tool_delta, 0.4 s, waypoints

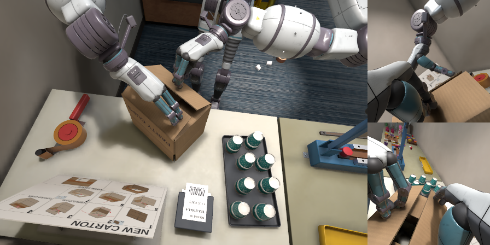R -68 529 343, 12 99 12, 73 -1 -69, 119, tips 20 -36 139, 30 150 140, 6 151 142. L -1 519 421, -37 85 -38, 59 53 61, 0, tips 17 -58 147, 32 -59 154, 4 -67 155. Base. Camera 784, 3 89 45, 100 -3 0

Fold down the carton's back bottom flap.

R484480437501500500500t502510506i500490507m500489507 L501503464500500500541t500539506i503463506m500470502 B500500500
